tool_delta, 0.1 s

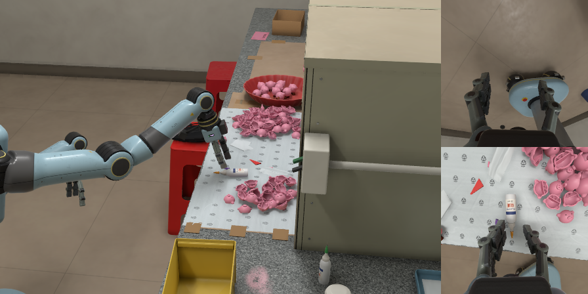R 1 995 1716, 30 95 3, -2 4 -100, 36. L -555 1305 1969, -6 98 -18, 54 -12 -83, 87. Camera 1809, 0 48 88, 100 1 0

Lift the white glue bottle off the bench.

R511493527501501501500 L512514487486504511493
